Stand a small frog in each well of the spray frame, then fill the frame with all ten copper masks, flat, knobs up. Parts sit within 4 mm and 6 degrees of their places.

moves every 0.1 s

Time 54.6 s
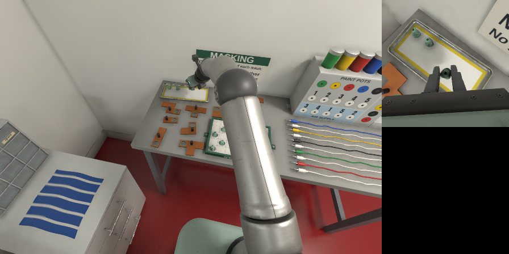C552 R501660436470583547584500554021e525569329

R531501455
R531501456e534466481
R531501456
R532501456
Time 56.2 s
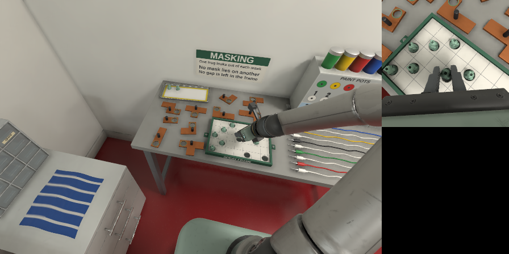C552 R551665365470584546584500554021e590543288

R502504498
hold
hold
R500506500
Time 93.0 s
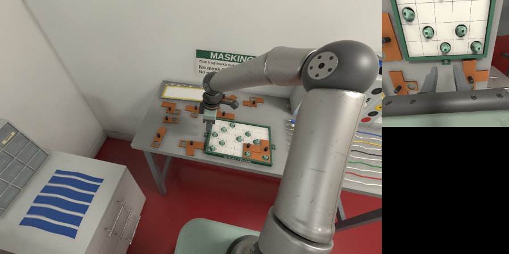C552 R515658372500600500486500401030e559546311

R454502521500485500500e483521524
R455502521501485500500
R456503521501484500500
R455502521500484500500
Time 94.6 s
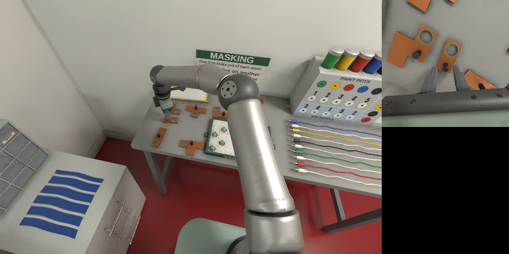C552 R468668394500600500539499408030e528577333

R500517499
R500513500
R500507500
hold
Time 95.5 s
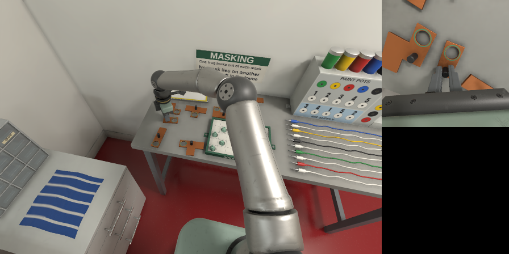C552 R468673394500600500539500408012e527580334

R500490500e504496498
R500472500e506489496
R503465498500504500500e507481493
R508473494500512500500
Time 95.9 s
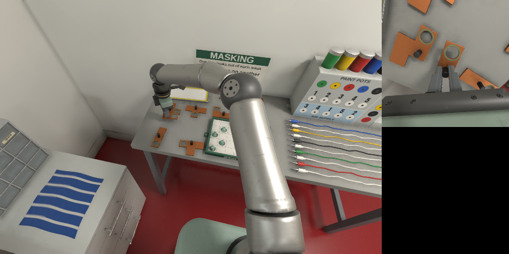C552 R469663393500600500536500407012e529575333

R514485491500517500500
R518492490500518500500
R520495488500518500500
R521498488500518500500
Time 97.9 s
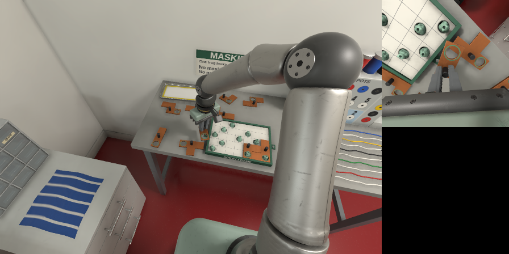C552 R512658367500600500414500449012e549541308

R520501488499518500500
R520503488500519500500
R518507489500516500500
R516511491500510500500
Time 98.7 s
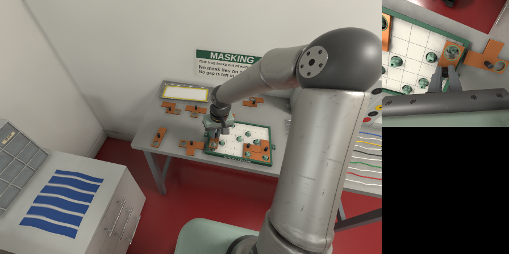C552 R524663360500600500403500478012e550538304

hold
R500507500
R500514499500499500500
R500514499
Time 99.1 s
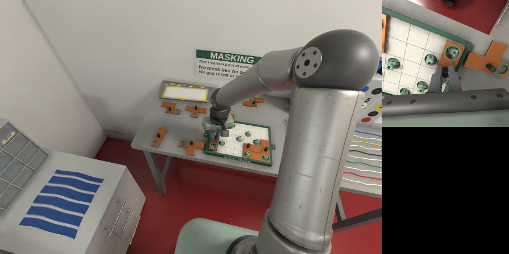C552 R524667360500600500403500477012e550539306

R499510500
R497506499
R496503498500500500513
R497500498
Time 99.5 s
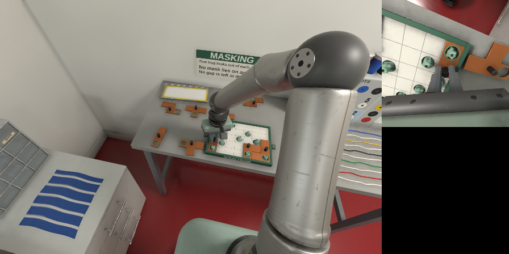C552 R523669359500600500403500477025e549541308

hold
hold
R500497500
R500481500
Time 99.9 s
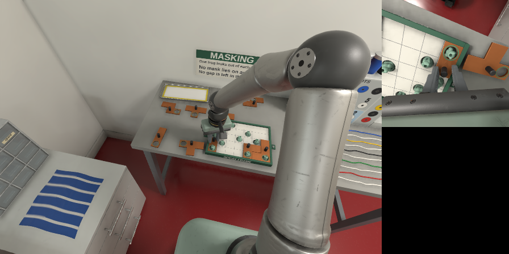C552 R523667359500600500403500477025e549540307

R497467500500499500505
R480471502500494500500
R461484506500488500500
R450495507500485500500
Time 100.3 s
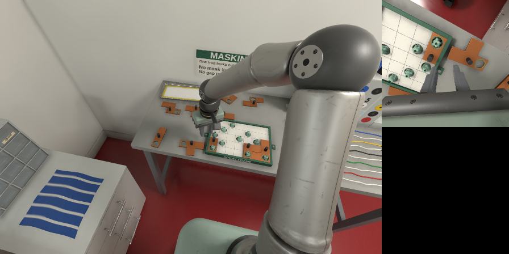C552 R511657361500600500406500465030e547536303

R447502507500485500500
R446505508500485500500e480517520
R446505508500485500500e480518520
R447504508500485500500
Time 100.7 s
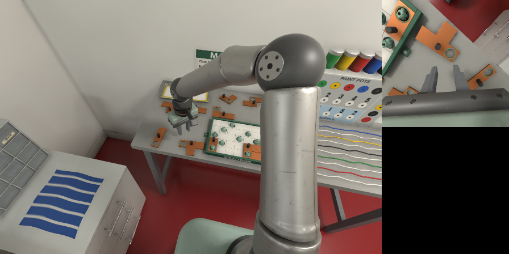C552 R487658364500600500417500445030e537543311

R446504508500485500500
R447506508500485500500
R451508507501486501500
R463513505501490501500
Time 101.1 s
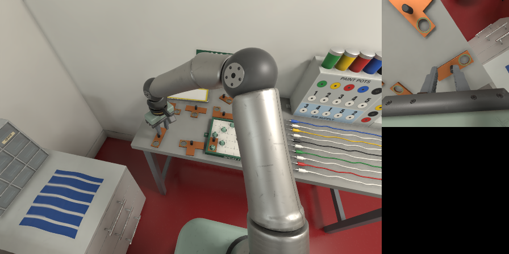C552 R465662367500600500431500428030e525553318

R477516503500495500500
R490512502500498500500
hold
hold
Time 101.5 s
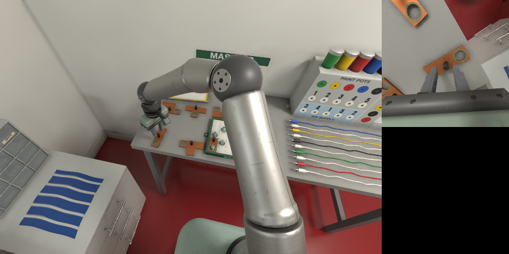C552 R461666368500600500433500426030e521558321

hold
R500508499
R499515499
R499517500
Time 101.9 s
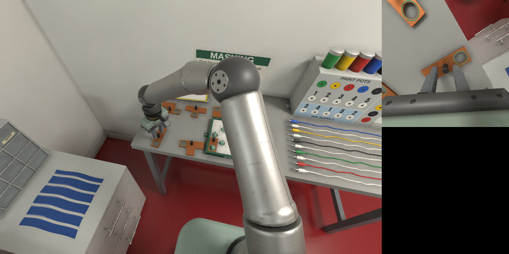C552 R461670368500600500433500426030e520559322

R500513500
R500507500
R500502500
hold
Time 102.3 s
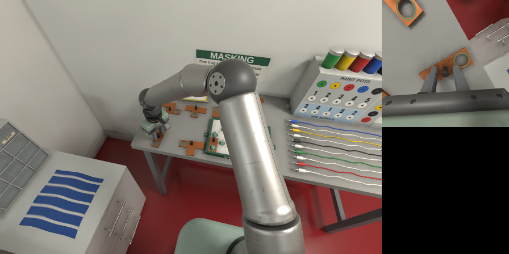C552 R461673367500600500433500426030e519561323

R500500500500500500470
R500500500
hold
hold
R500497500
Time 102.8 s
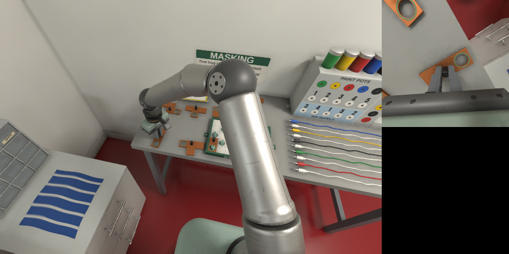C552 R461673367500600500433500426012e519561323

R500481500
R502465500500499500500
R510467502500492500500
R518478504500485500500
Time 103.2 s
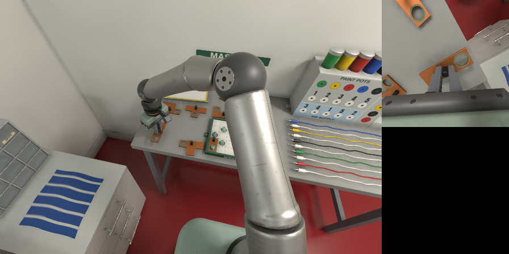C552 R463661368500600500437500422012e523555320

R526488506500482500500e526494500
R530494506500481500500
R532499507499481500500
R531499507499481500500
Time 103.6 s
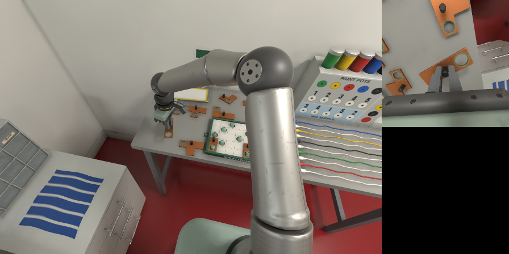C552 R475658371500600500461500408012e534553320

R531500507500482500500
R531500507501482500500
R531500506500481499500
R531500506500481499500
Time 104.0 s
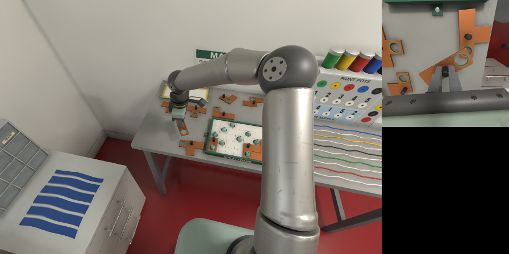C552 R489658374500600500489500401012e544552319

R531500507500482500500
R531500507500482500500
R531500507500481500500
R531500507500481500500
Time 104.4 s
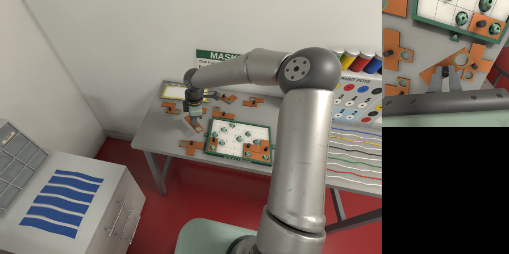C552 R503658377500600500518500402012e554553319

R531500507500482500500
R531500506500482500500e526506498
R531500506500481500500
R532500507500481500500
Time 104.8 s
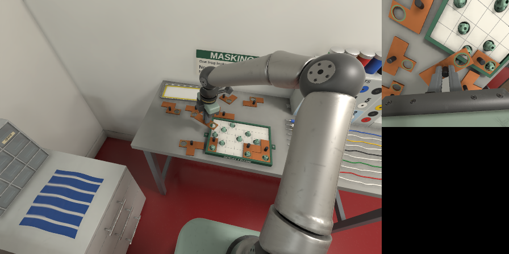C552 R517658380500600500545500411012e565555318

R531500507500481500500
R531500507500482500500
R531501507500482500500
R529504506500482500500
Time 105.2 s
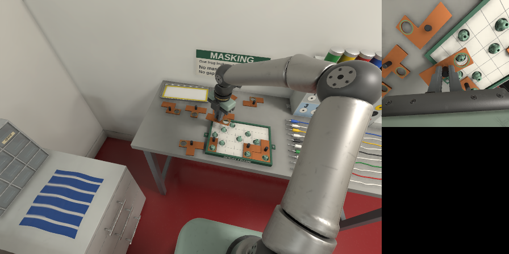C552 R530658383500600500568500427012e575558316

R525510505500487500500
R519513504500493500500
R510509502500497500500
R503503501
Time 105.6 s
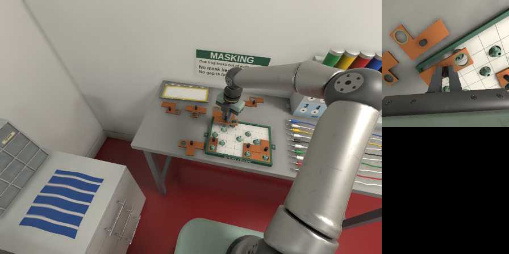C552 R539663384500600500578500437012e580561316

hold
hold
R499507500500499500500
R499513500
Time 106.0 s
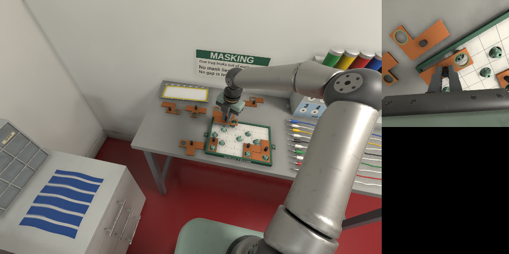C552 R539664385500600500578500437012e580562317

R500514500
R499510501
R498506503
R498503504500500500513
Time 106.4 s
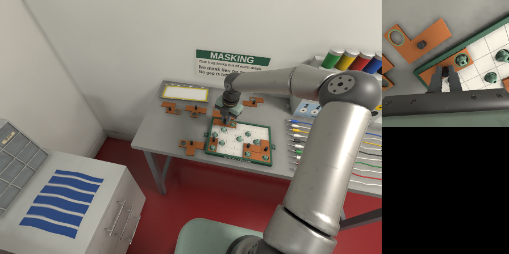C552 R538669385500600500578500438012e580565318

R499501503
hold
hold
R500497500
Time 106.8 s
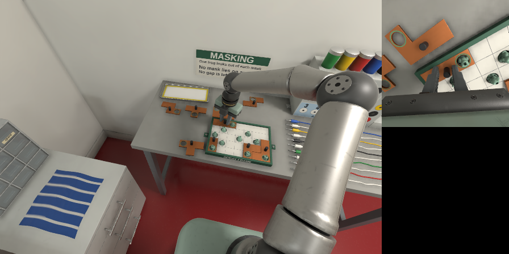C552 R538669386500600500578500438025e579565319

R500481500
R500467502500500500505e501487491
R501473513e499497499
R503490526500499500500e495512511
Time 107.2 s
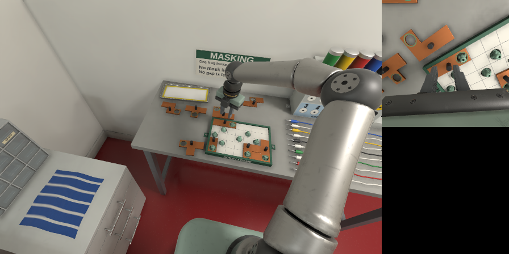C552 R538659390500600500578500438030e579562317

R502505532500498500500
R503513530500498500500
R502517521
R501516511
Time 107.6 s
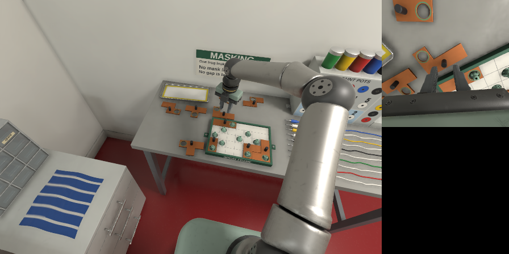C552 R539664401500600499580500439030e576572324

R500509504
hold
hold
hold
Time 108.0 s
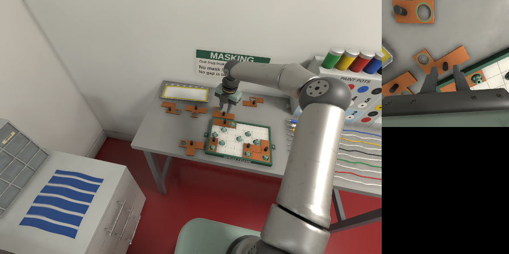C552 R539666401500600500580500439030e575574325

R500508499
R500516499
R499517500
R499512500
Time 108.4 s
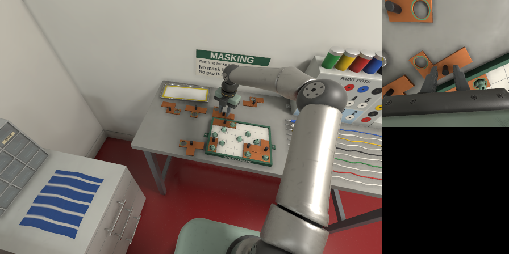C552 R539671401500600500580500439030e575576327

R500507499
hold
R500500500
R500500500500500500470
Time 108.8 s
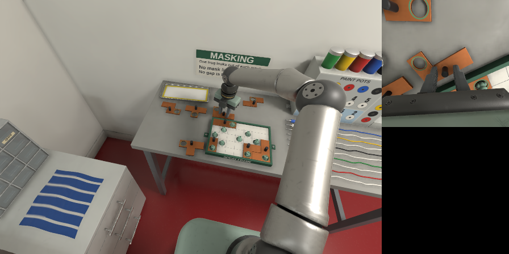C552 R539673401500600500580500439030e575577327

hold
hold
hold
R500497501
R500481501
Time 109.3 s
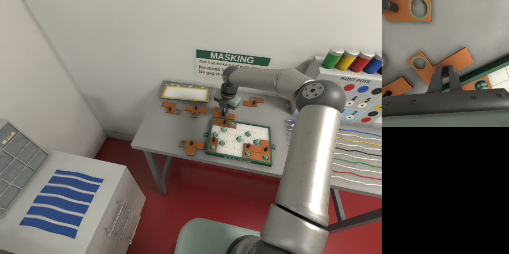C552 R539672401500600500580500439012e575577327

R500465497
R500465483e507474483
R500476469e512471478
R501488458500501500500e513471475
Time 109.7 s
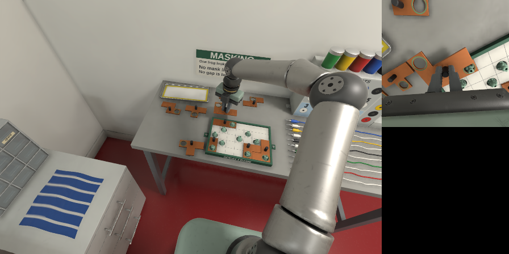C552 R539659394500600500580500439012e578566320

R500496453e512472473
R500499452499501500500e510474474
R501500452499501500500
R501500452
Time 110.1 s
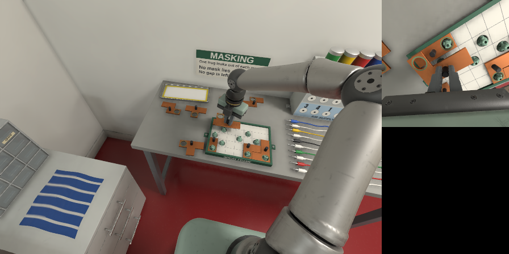C552 R539658373500600500579500438012e582554308

R500500452500501500500
R500502453
R501504456
R501509467
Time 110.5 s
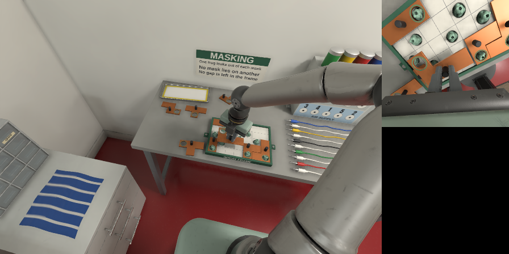C552 R540659353500600501578500437012e582543297

R500512480499501500500
R500509491
hold
R500500500
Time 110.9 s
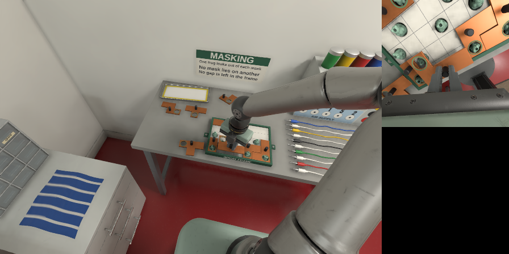C552 R540663347500600500577500437012e582543296

hold
R500501500
R500507501
R499513501
R499513500e503509508
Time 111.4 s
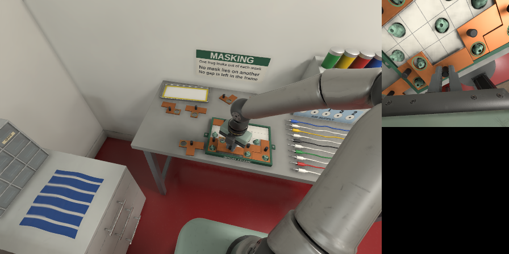C552 R539667347500600500577500437012e582544298

R500510499e503507506
R500506498
R498503497500500500513
hold
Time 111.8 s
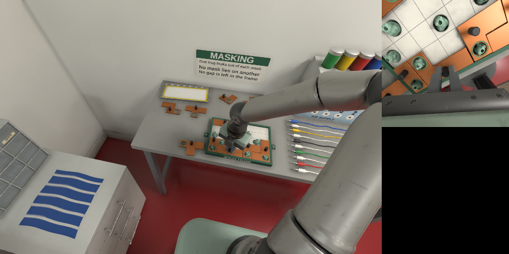C552 R539669346500600500577500437025e582546300

hold
hold
R500497500
R500482500
R497467502500500500505
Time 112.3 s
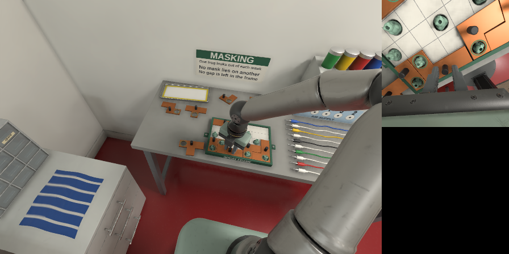C552 R539666346500600500577500437025e582544297

R486470513
R473483526500501500500
R465494533
R463500535
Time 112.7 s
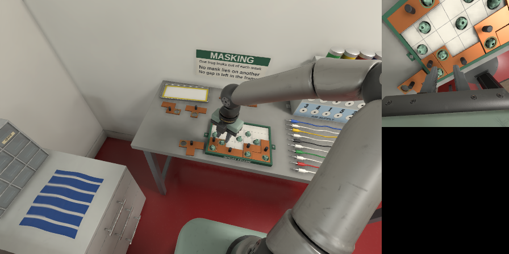C552 R529657356500600500577500436030e577544301

R462503536
R462503535501501500500
R462502535
R462502535500501500500e476525529
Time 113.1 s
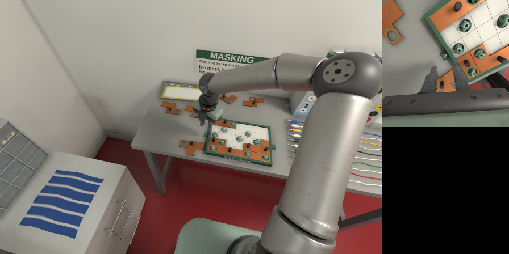C552 R512658372500600500576500435030e566553316

R462503536500501500500
R463503535
R462502535501501501500
R462502536
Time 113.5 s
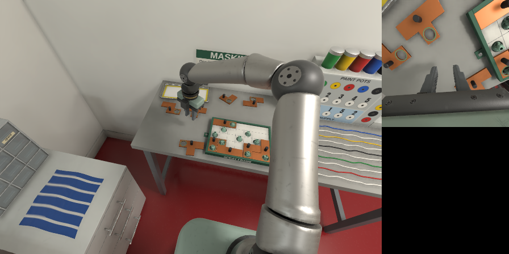C552 R495659387500600499575500434030e553565327

R462503536501501500500
R462503535
R463505535501501500500
R466507533
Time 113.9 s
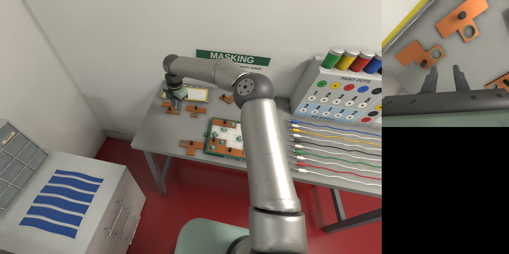C552 R479660402500600500574500433030e534580335

R475512524
R485515514
R494511507
hold
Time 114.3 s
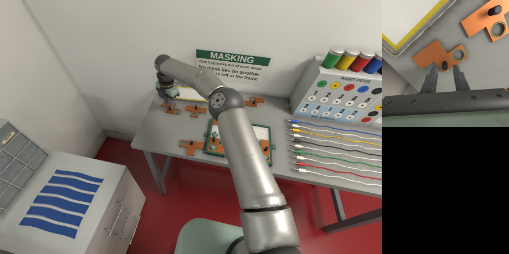C552 R471666409500600500574500433030e523591337

hold
R500499501
hold
hold
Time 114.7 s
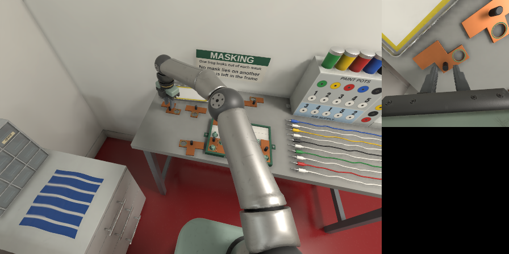C552 R471665410500600500574500433030e522591337

R500508500
R499515499
R499517499
R500513499
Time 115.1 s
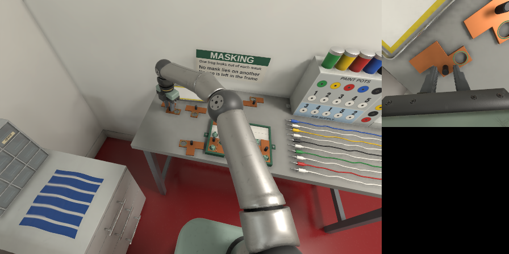C552 R471671410500600500574500433030e522594337

R500508500
hold
hold
R500500500500500500470
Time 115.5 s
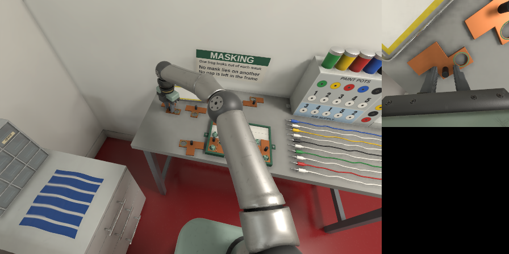C552 R471672410500600500574500433030e522595337

hold
hold
hold
R500496500
R500481500
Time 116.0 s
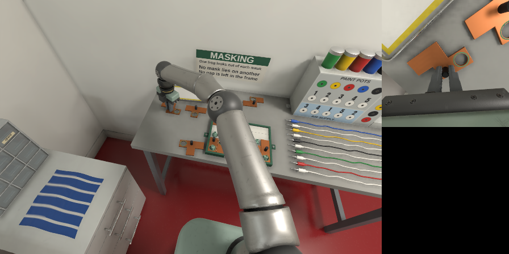C552 R471672409500600500574500433012e522594337

R502465499500502500500e505484498
R514465494500508500500
R528476489500514500500
R537488485500518500500
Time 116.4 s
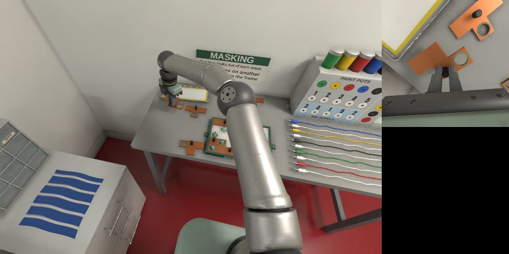C552 R477659407500600501566501425012e530583336

R540496483499519500500
R541499483499518500500
R541499483500518500500
R541500483500518500500
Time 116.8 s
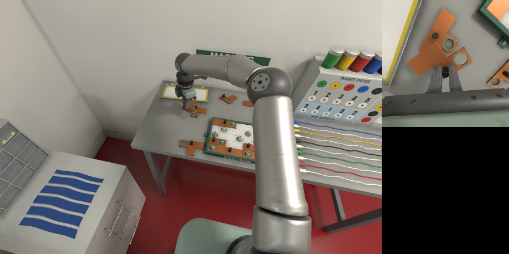C552 R494658400500600501542500409012e546570331

R541500483499518500500e531480486
R541500484499518500500e529482485
R540499484500518500500e525481483
R541499483500518500500
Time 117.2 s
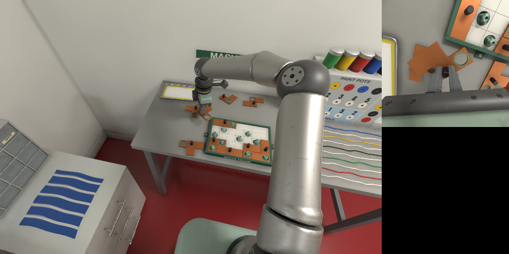C552 R513658392500600500515500401012e559562324

R541499483500518500500
R541500483500518500500
R540500483499518500500
R541500483499518500500
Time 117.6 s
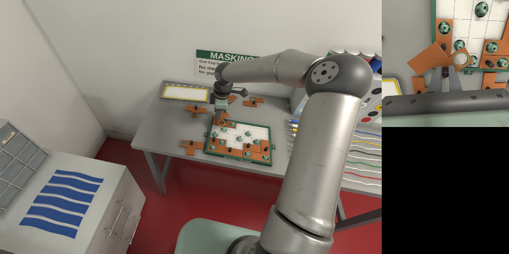C552 R531658385500600500487500401012e568554316

R541500483500518500500
R541499483500518500500
R541499484500518499500e516490482
R541500484500518499500e515491482
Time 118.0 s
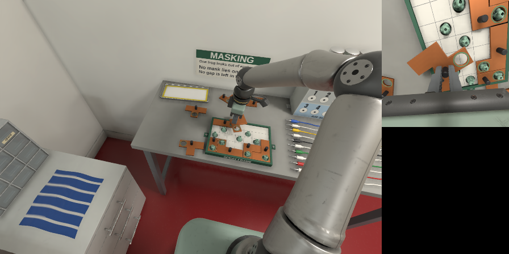C552 R549658378500600500460500408012e575548307

R541500483500518500500
R540501483499518500500
R539504484499516500500
R530509488500511500500
